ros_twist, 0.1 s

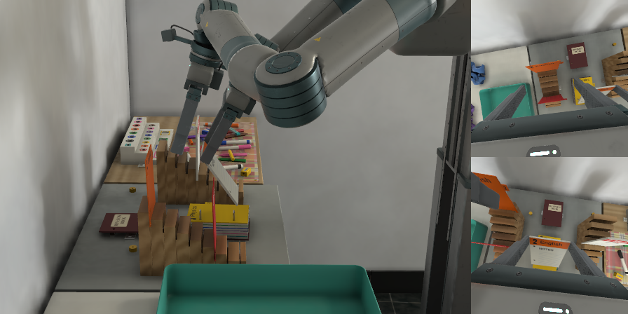R 523 12 213, 46 -2 -89, -2 -100 1, 104. L 574 181 299, 30 -1 -96, -3 -100 0, 128. Base. Camera 477 1567 760, -1 -94 -34, -100 1 1

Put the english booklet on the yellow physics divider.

right_twist: {linear: {x: 0.050, y: -0.002, z: -0.074}, angular: {x: 0.05, y: 0.74, z: 0.00}}
right_gripper: {position: 0.096}
left_twist: {linear: {x: 0.057, y: 0.012, z: -0.007}, angular: {x: -0.01, y: -0.52, z: -0.04}}
left_gripper: {position: 0.128}
cmd_vel: {linear: {x: 0.000, y: 0.000}, angular: {z: 0.00}}
